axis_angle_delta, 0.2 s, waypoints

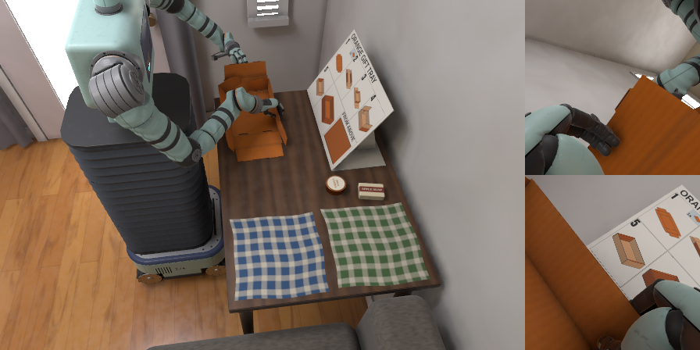R 464 78 21, 28 8 -96, 92 26 30, 0, tips 13 38 100, 14 48 103, 3 46 103. L 366 305 72, 28 -83 -47, -16 45 -88, 50, tips 13 -8 105, 18 -70 105, 4 -71 106. Base. Camera 290 -987 1063, 7 60 -79, 99 -13 -1

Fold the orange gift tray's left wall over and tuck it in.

right position: 0.1 -0.1 -0.6; rotation: -0.85 0.52 -0.01 0.3; thumb: -0.1 1.5 -0.8; index: 0.3 -1.8 -0.8; middle: 0.1 -0.6 -0.3
left position: 0.3 -2.1 0.3; rotation: -0.04 -0.03 -1.00 5.7; gripper: 5.0; thumb: 0.0 0.0 0.0; index: 0.0 -0.1 0.0; middle: 0.0 0.1 0.0
base: 0.0 0.0 0.0
